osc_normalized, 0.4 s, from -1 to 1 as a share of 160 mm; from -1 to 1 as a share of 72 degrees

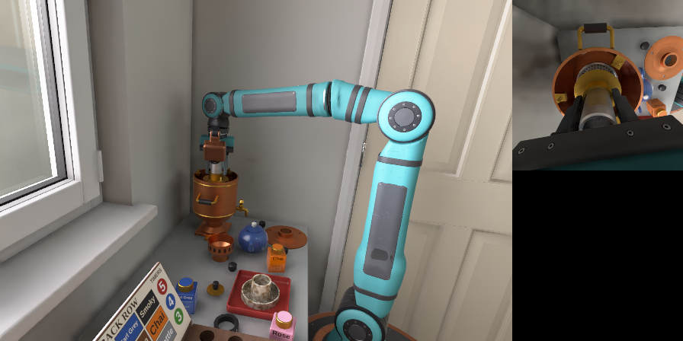R 610 64 231, 0 0 -100, -79 -61 1, 49. Camera -66 806 558, 54 -79 -30, -81 -58 8

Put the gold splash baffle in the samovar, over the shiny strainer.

[0.000, -0.002, -0.050, 0.000, 0.000, 0.000, 0.29]
